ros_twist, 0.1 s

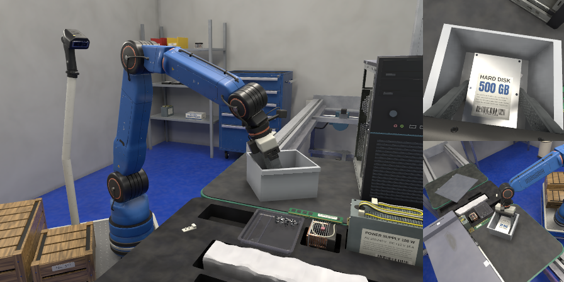R 687 -651 23, 38 -7 -92, -21 -98 -1, 101. Camera 191 -1426 404, 32 91 -27, 94 -34 -1

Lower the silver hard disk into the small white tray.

twist: {linear: {x: 0.001, y: -0.001, z: -0.003}, angular: {x: 0.00, y: 0.00, z: 0.00}}
gripper: {position: 0.111}
